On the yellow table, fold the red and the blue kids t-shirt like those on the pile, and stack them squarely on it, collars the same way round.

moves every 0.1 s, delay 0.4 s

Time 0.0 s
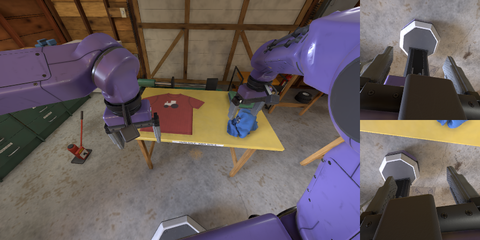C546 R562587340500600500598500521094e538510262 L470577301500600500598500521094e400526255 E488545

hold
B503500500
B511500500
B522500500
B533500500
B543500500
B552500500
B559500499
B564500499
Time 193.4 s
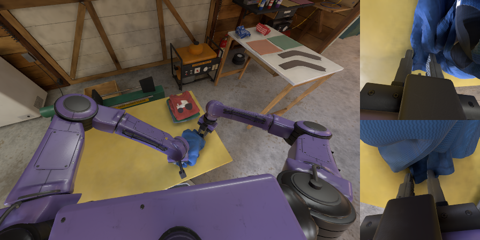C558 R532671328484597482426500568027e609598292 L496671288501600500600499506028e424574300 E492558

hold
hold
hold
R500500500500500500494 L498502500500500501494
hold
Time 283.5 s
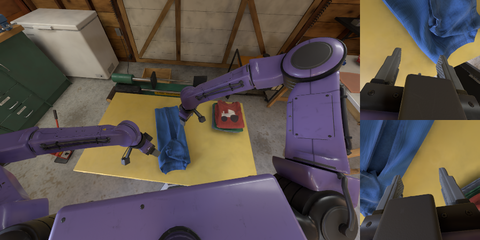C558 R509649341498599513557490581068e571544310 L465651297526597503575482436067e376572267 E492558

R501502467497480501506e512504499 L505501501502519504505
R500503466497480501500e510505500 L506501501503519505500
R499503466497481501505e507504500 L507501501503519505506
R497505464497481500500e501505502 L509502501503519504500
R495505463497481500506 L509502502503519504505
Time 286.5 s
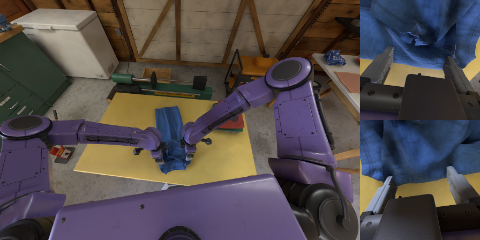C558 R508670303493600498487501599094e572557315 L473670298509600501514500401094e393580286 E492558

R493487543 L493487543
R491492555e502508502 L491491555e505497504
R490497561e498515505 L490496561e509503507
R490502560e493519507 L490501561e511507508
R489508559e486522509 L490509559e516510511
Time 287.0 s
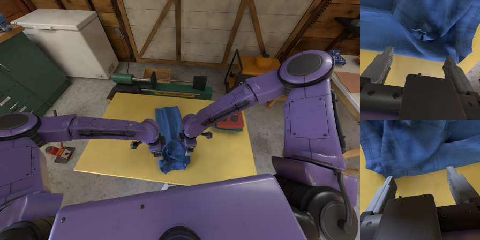C558 R507659311492600499487500599094e576551313 L472659306509600501514500401094e391574285 E492558

R489514555e482526509 L491514556e519514511
R492519543 L493519543
R495521528 L495521528
R498522514 L498522513
R500521506 L499522505
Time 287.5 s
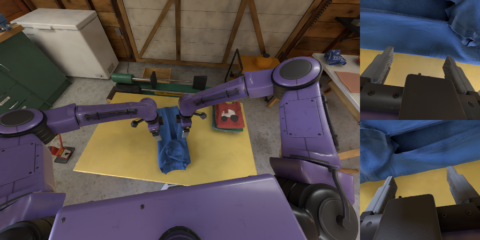C558 R503658335493600498487501599094e573557314 L468658330509600501514499401094e395576288 E492558

R500518502 L500517502
R499510502 L500510503
R499494504 L499493504
R498477506500500501490 L499478506500500500490e497492499
R495470512500500502490 L499471512501500498490
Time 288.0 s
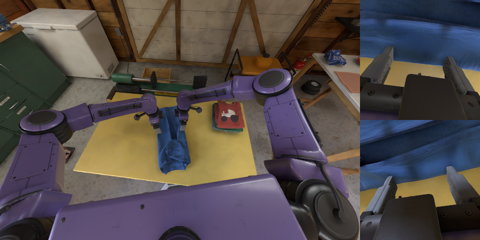C558 R500667347493600498487501599094e567567317 L466667342509600500514499401094e402582291 E492558

R493474519500500503467e502499500 L498474520501500497475
R489482536499500504500 L496481537501500495500
R486489550499500506489 L495487552500500494469
R485495554499500506500 L495495556500500494500
R485501549500500506496 L496501551501500495496e532515511
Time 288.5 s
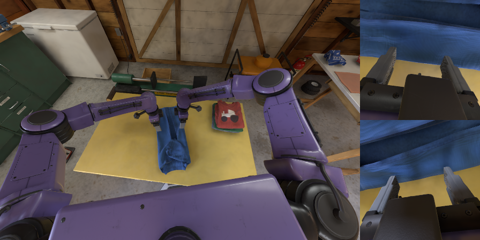C558 R500664350491600498487501599084e567565317 L466664345509600501514500401084e402581291 E492558

R486509541500500505500 L498509542502500496500
R487515533500500504500 L499515534502500496500
R492514521 L500514521
R496508510
L500502503
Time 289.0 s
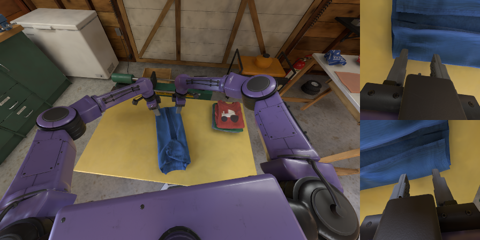C558 R493659371483598497487501599044e556576317 L463659367518598502514499401044e414585296 E492558

hold
hold
R499509502 L500510502
R498518505 L501518504
R498522504 L501521504
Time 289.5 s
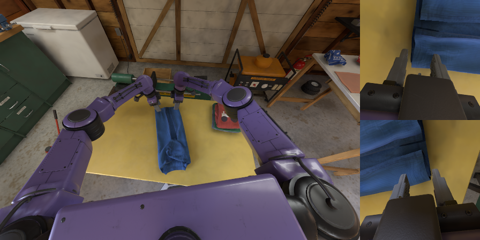C558 R491663378480598496486501599044e549582316 L463663374521598502514500401044e421588297 E492558

R499517502 L501516502
R500511500 L500511500
R501507499 L500507500
R500504499 L500504500
hold
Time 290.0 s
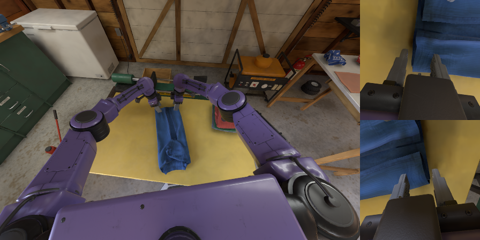C558 R490669380480598496487501599044e543588314 L464668375521598503514500401044e426591298 E492558

hold
R500502500500500500495 L500502500500500500495
hold
hold
L500502500
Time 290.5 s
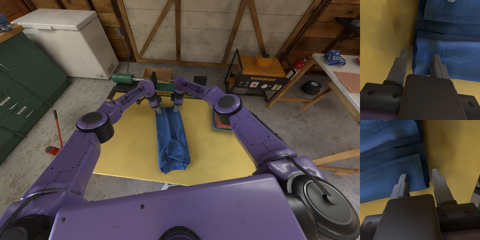C558 R490671380480598497487501599044e542589315 L464671376521598503514500401044e428592298 E492558

R500502500
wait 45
R500502500500500500493 L500502500500500500494
hold
L500502499
R500502500
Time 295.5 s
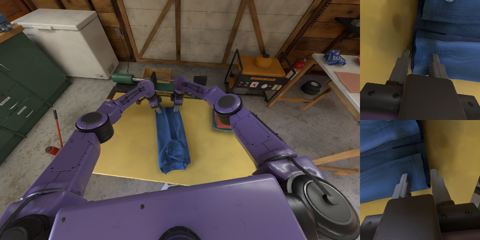C558 R490671380480598497487501599039e543589315 L464671376521598503514500401038e427592298 E492558

hold
hold
hold
R500502500500500500495 L500502500500500500494
hold
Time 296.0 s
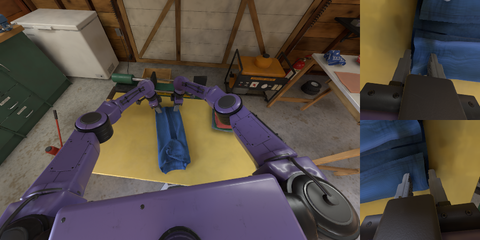C558 R490671380480598496487501599032e543589315 L464671376521598503514500401032e427592298 E492558

R500503499 L500502499
hold
R500502500500500500495 L500502500500500500495
L500502500
R501503500
L500502500
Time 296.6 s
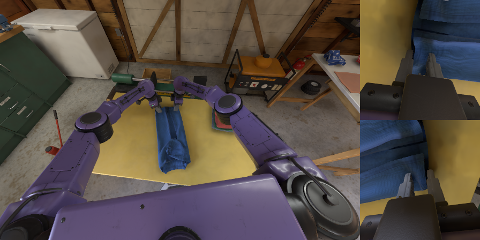C558 R490671379480598496487501599027e543588315 L464671375521598503514500401026e426592298 E492558

hold
hold
hold
R500503500500500500494 L500502500499500500494
hold
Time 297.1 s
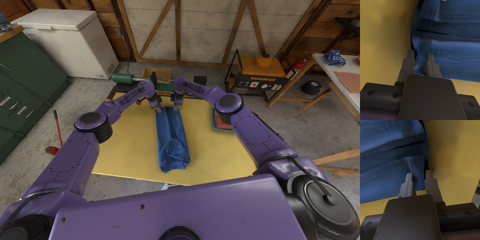C558 R490671379480598496487501599022e544588315 L464671375521598503514500401022e426592298 E492558

hold
R500503500 L500502500
R500503500500500500494 L500502500500500500494
R501503499 L500502499
hold
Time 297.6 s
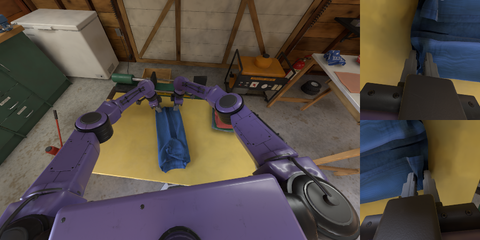C558 R490671379480598497487501599016e544588315 L464671375521598502514499401016e427592298 E492558

hold
hold
hold
R500503500500499500495 L500503500500500500495
R500503499500499500495 L500503499500500500495
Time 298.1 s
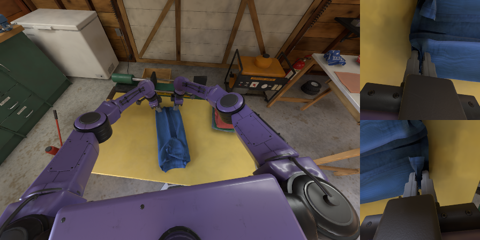C558 R490671379480598497487501599011e545588315 L464671375521598503514500401010e426592298 E492558

hold
hold
hold
hold
R501503499500500499490
hold
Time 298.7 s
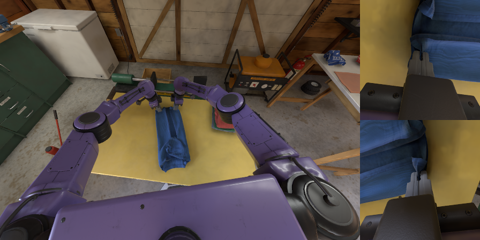C558 R490671379480598497486500599005e545588316 L464671375521598503514500401004e426592298 E492558

hold
R500503500
hold
hold
hold
hold
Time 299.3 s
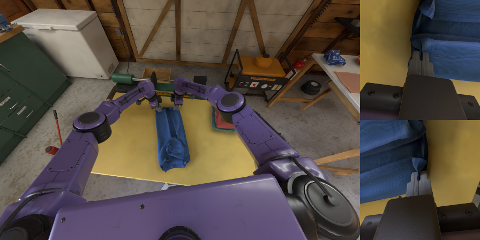C558 R490671379480598497486500599004e545587316 L464671375521598503514500401004e426592298 E492558

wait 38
R501503499
L500503499
hold
hold
hold
R501491496498500499500 L500490496499500501500
R501478493 L501477493497500501500
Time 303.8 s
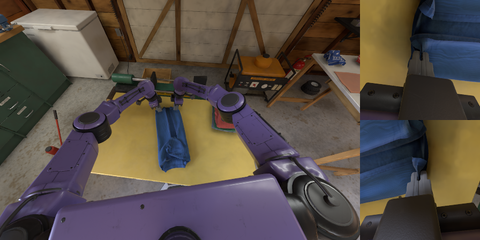C558 R490671379480598497486500599004e545587316 L464671375521598503514500401004e426592298 E492558

R502467490497500499500e521476506 L502467490497500501500e480483499
R502464487497500499500e521475505 L503465487497500501500e481484498
R503465484498500499500e521475505 L503465484
R503467483499500498500 L503466483
R504468481 L503468481
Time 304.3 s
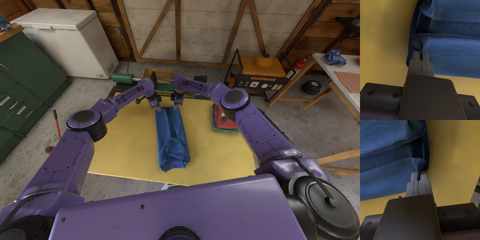C558 R491666377481598496486502599004e548584316 L464666373520598501514498401004e423589297 E492558

R504468480 L503468480499500501500
R504470478 L503470478
R504472476500500499500 L504472476
R504475475e521478495 L505475475500500500500
R504478474501500499500 L504478474501500501500
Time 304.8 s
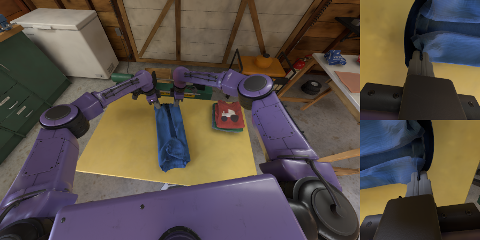C558 R492649369483598494487504599004e560568318 L466649365519598500514497401004e411579295 E492558

R504480473502500500500 L504480473502500501500e482486490
R505481472503500500500 L505482472502500501500e482488489
R505482470503500501500 L506482470503500500500e481491488
R505482469503500501500 L506482469503500500500
R505485467503500500500 L505485467503500500500
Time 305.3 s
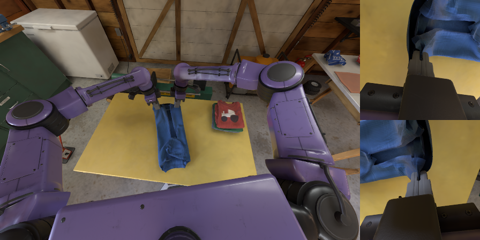C558 R494639359484599495487502599004e567560316 L467639355518598501514498401004e404572293 E492558

R506486466503500500500 L505487466503501500500
R506488465503500500500e517485489 L506489464503501501500
R506491466503499500500 L506491465503500501500
R504494476 L504494476
L502497489500500500500
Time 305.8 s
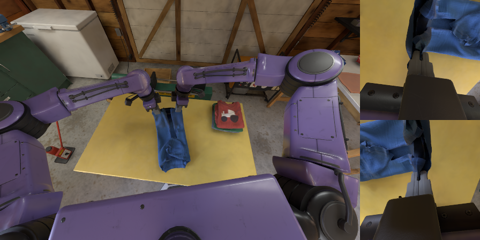C558 R496631343483599502487496599004e578548311 L470631339517598507514504401004e394566286 E492558

hold
hold
hold
hold
hold
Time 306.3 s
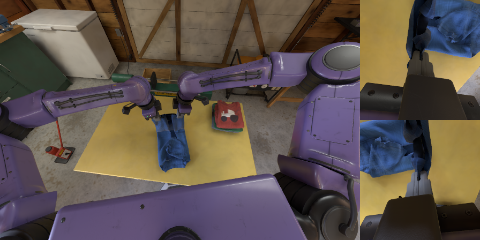C558 R498628334483598504486493599004e582545308 L471628330516598509514507401004e390562283 E492558

R500499499
hold
hold
R502496490501500501500 L502496490501500500500e497499497
R504493480502500501500 L504492480502500500500e494497494
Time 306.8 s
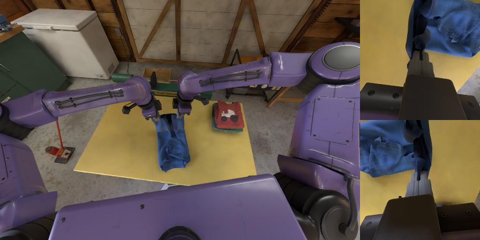C558 R498628334483598504486494599004e582545308 L472628330516598509514507401004e391562283 E492558

R505492473503500501500 L505492473503500500500e493494492
R505495472503500500500 L505495473504500501500e493495493
R504500474503500500500 L505501474503500501500
R504505475502500500500 L505505475503500501500
R504510476502500500500 L504510475502500500500
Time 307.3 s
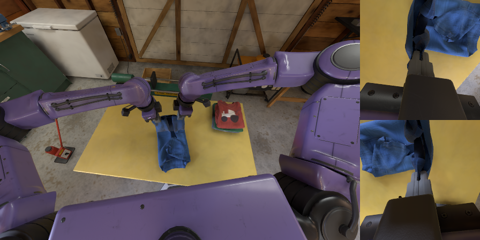C558 R499626329482598506486492599004e584543306 L472626325517598510514508401004e390562282 E492558

R505513475502500500500 L504513475502500500500
R504515475503500500500e499499500 L504516475502500500500e498506499
R504517475 L504518475502500500500e500508501
R504519477502500501500 L504519477502500500500e501508502
R504519478502500501500 L504518478502500500500e500508502
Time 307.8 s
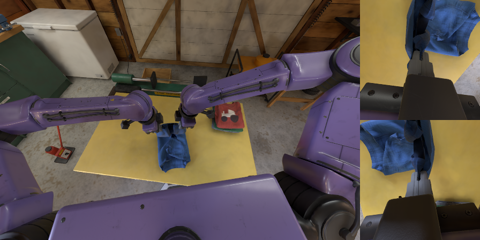C558 R500628318482598510486488598004e586539303 L475628314516598515514513402004e387560279 E492558

R504519479502500501500 L504519479502501501500
R504519479502500500500 L504519479
R503519479502500500500 L503520480502500500500
R503521480502500500500 L503521480
R503521481 L503522480502500500500
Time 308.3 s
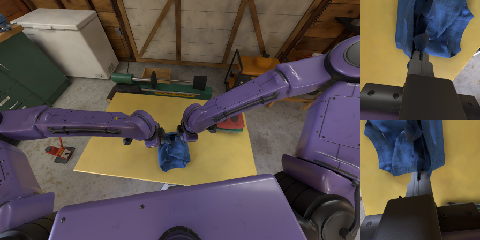C558 R502637306481597514487484598004e584539304 L477637302515597519514517402004e387564280 E492558

R503523482501500500500 L503522482e506514507
R503523484502500500500 L503523484e507516507
R503524485 L502524486501500500500e505519506
R502524486 L502525487
R502525488 L501526487
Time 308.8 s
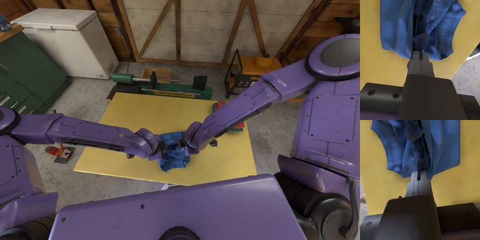C558 R504645298481597516487481597004e579541307 L478645294515597521514519403004e389567282 E492558

R502526489 L501526489
R502526491e492528509 L501525490
R501518493e497520507 L501517494
Re500510503
hold
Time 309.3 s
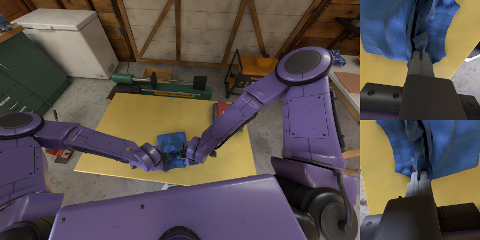C558 R505657292481597517487480597004e572549312 L479658288515596522514520403004e392576285 E492558

hold
L500500500
hold
hold
hold
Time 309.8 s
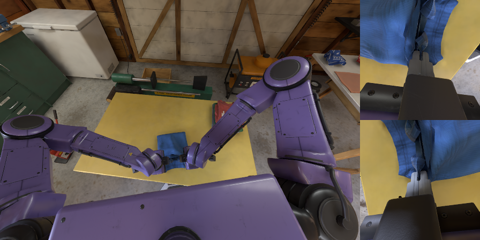C558 R505662289481597517487480597004e570556315 L479663286515596522514520403004e393580286 E492558

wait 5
R500503500499500500500 L500503499
R500506499498500500500 L500506498498500500500
R501509498498500500500 L500509498
R501509498498500500500 L500508499497500500500
L500506499
R500502499499500500500
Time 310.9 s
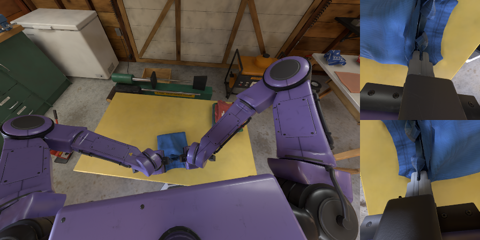C558 R505663289481597517487481597004e570556315 L479663286515596522514520403004e393580286 E492558

hold
hold
hold
hold
hold
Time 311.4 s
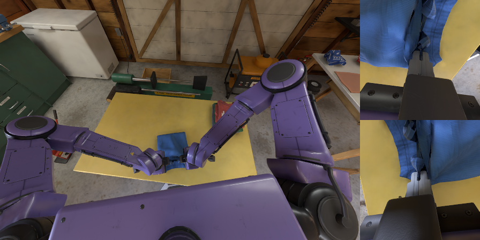C558 R505666289481597514487483598004e570558315 L479666285515597519514517402004e394581286 E492558

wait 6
R500500500500500500512 L500500500500500500512
hold
hold
hold
hold
hold
R501499499499500500500 L500499499499500500500
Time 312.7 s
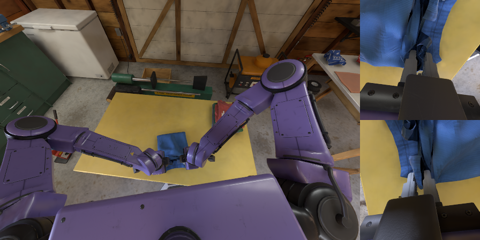C558 R505666289481597514487483598016e570558315 L479666285515597519514517402016e394581286 E492558

R502495495495500499500 L501495495495500499500
R503491492491500498500 L501490491491500499500e495494497
R503487490488500498500 L500487489488500498500
R502486490488500498500 L500486490488500498500
R502485492489500499500 L499485492489500498500
R503485493490500499514 L499485493490500499514
R503485495490500499500 L498485494490500499500
R503486495491500499500 L499485495491500499500
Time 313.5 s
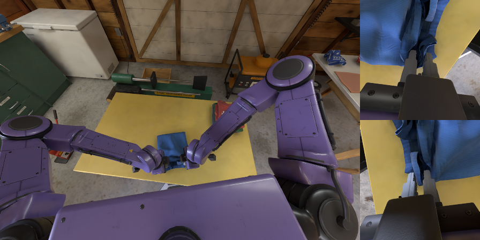C558 R506663286483598505486492599016e572555314 L479663282516598510514508401016e392580285 E492558

R501490497 L499490497
hold
R500499500 L500499499499500500500
hold
hold
